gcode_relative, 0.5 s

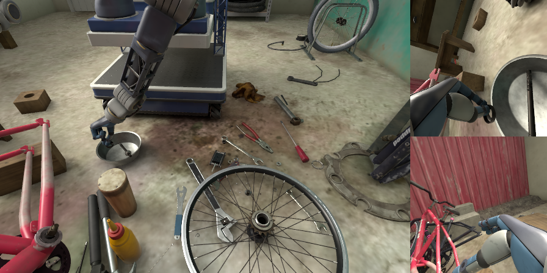R 535 -417 411, 68 61 -41, 71 -69 15, 81, tips 13 -10 103, 18 89 104, 3 90 105, -11 90 102. L 566 -128 102, 29 -10 -95, 6 99 -8, 0, tips 12 -33 104, 14 -42 105, 5 -37 57, -8 -35 50. Camera 1055 269 598, -74 -6 -67, -8 100 -1

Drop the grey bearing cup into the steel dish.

T1 G91 G1 X-0.1 Y-0.2 Z0.0
T2 G91 G1 X-16.0 Y-8.1 Z-56.2
